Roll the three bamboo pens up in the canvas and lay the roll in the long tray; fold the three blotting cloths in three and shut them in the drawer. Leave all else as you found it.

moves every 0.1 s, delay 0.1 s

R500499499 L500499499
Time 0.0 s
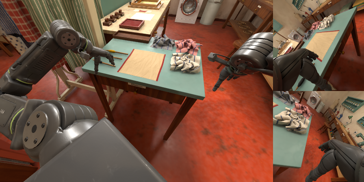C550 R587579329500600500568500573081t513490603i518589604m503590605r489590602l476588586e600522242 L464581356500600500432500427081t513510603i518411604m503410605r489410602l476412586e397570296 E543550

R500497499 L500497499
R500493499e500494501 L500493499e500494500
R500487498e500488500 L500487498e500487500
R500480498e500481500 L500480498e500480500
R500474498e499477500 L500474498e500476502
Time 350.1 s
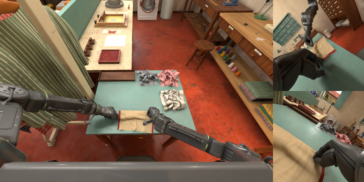C555 R523672323480597511505490599000t513536604i520541605m504539605r492536547l482535543e594614257 L465671317523597501403523497010t512473605i520450605m506451605r492466555l482467550e400573291 E500554

L508500500t500498500
L508500500t500498500
L508500500
L508500499
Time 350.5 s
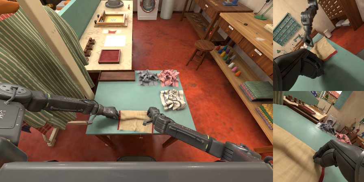C555 R523672323480597511505490599000t513536604i520541605m504539605r492536547l482535543e594614257 L467672317523597501403523497008t512471605i520450605m506451605r492466555l482467550e401574292 E500554

L508500499t501499499
L508500499
L507500500
L505499500
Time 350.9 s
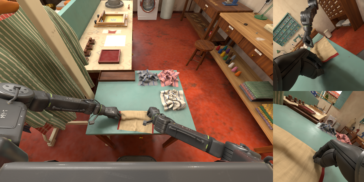C555 R523672323480597511505490599000t513536604i520541605m504539605r492536547l482535543e594614257 L470672317523597501403523497007t513470604i520450605m506451605r492466555l482467550e403574293 E500554

hold
hold
hold
L494499499
L487499499
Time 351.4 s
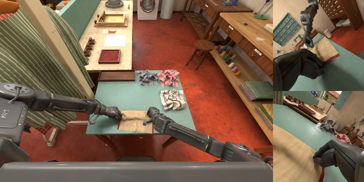C555 R523672323480597511505490599000t513536604i520541605m504539605r492536547l482535543e594614257 L471672317523597501403523497007t513470604i520450605m506451605r492466555l482467550e403574293 E500554

L483499500
L483499501500500501500
L486499502
L489499504
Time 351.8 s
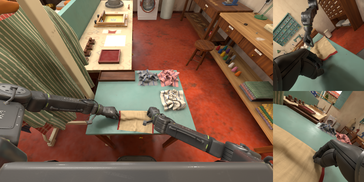C555 R523672323480597511505490599000t513536604i520541605m504539605r492536547l482535543e594614257 L466671317523597501403523497007t513470604i520450605m506451605r492466555l482467550e401573292 E500554

L491499508e499501499
L493499512e501503500
L495500510
hold
